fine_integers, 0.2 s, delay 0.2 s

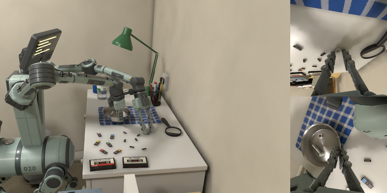R 542 -187 41, 15 39 -91, 24 -90 -35, 4. L 667 -290 22, 17 -48 -86, 94 34 0, 23. Camera 417 -1418 641, 18 91 -36, 98 -18 5
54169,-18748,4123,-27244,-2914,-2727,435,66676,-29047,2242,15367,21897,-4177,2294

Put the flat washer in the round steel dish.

54214,-18783,4178,-27164,-2887,-2701,0,66663,-28759,3955,15407,21934,-4093,1929
